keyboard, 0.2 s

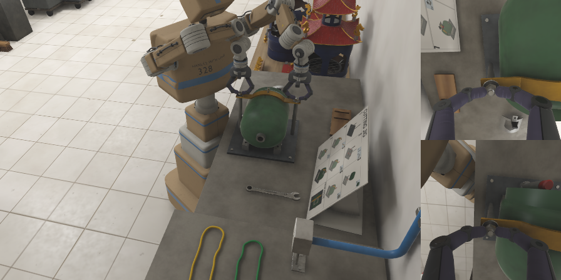R 88 859 1299, -1 100 0, 98 1 -22, 12, tips 0 -15 130, 0 14 131. L 329 859 1233, 0 100 0, -96 0 28, 12, tips 0 15 129, 0 -14 130. Base. Camera 1066, -4 65 76, 100 6 0

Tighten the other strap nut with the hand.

R> x12 thumb 0 -3 2 index 0 6 3 L> x12 thumb 0 3 2 index 0 -6 4
